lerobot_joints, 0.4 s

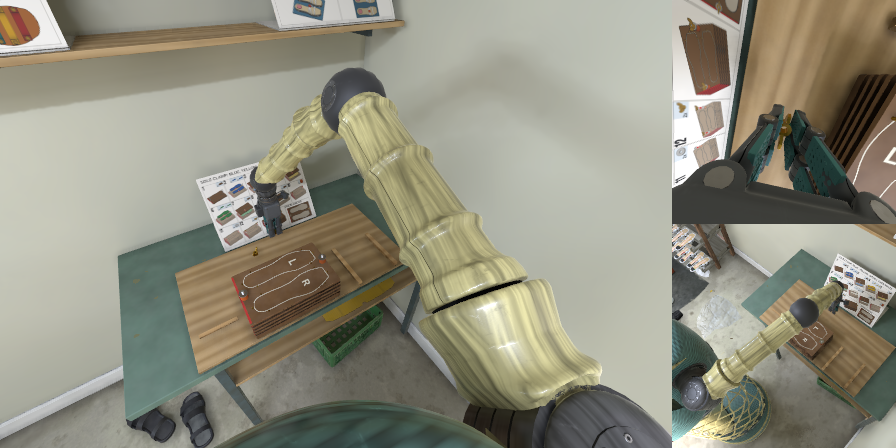R joints 109 8 22 70 -34 -44 109, 912 -153 120, 1 0 -100, -99 -10 -1, 13. Torso joints 790. Base. Camera 126 -36 844, 67 -32 -67, -43 -90 0
{"j1.pos": 108.5, "j2.pos": 8.5, "j3.pos": 21.7, "j4.pos": 70.1, "j5.pos": -34.2, "j6.pos": -44.4, "j7.pos": 108.8, "grip.pos": 12, "t1.pos": 789.7, "forward.pos": 0.0, "left.pos": 0.0, "turn_left.pos": 0.0}

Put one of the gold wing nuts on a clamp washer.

{"j1.pos": 118.5, "j2.pos": 14.0, "j3.pos": 16.8, "j4.pos": 88.8, "j5.pos": -37.2, "j6.pos": -36.9, "j7.pos": 111.2, "grip.pos": 8, "t1.pos": 789.3, "forward.pos": 0.0, "left.pos": 0.0, "turn_left.pos": 0.0}
